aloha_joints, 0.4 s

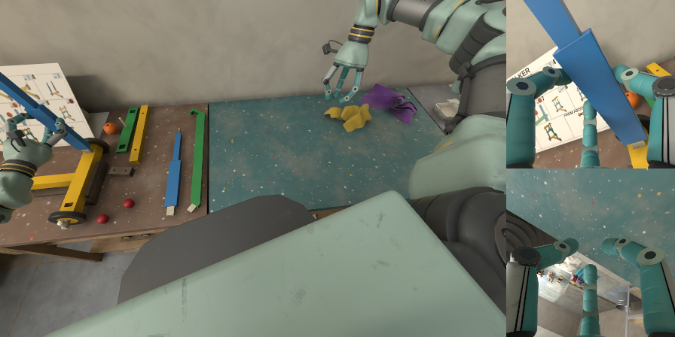R joints 102 60 -109 68 -107 120 -110, 471 -464 241, -25 23 -94, -27 -95 -16, 32, tips 0 -25 147, 21 12 147, -21 12 147. L joints 41 56 -54 76 -111 -15 -86, 701 404 225, 97 -26 1, -26 -97 -1, 49, tips 0 37 147, 25 -16 146, -26 -16 146. Torso joints 389. Base. Camera 89 -25 648, 48 -19 -86, -37 -93 0
[0.720, 0.976, -0.945, 1.333, -1.929, -0.270, -1.492, 0.34, 0.000, 0.037, 0.147, 0.025, -0.016, 0.146, -0.026, -0.016, 0.146, 1.785, 1.046, -1.902, 1.184, -1.875, 2.096, -1.912, 0.23, 0.000, -0.025, 0.147, 0.021, 0.012, 0.147, -0.021, 0.012, 0.147, 0.389, 0.000, 0.000, 0.000]

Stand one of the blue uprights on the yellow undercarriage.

[0.718, 0.970, -0.960, 1.319, -1.933, -0.291, -1.469, 0.24, 0.000, 0.025, 0.144, 0.025, -0.008, 0.145, -0.024, -0.009, 0.144, 1.785, 1.046, -1.902, 1.184, -1.875, 2.095, -1.912, 0.23, 0.000, -0.025, 0.147, 0.020, 0.011, 0.146, -0.021, 0.012, 0.147, 0.389, 0.000, 0.000, 0.000]
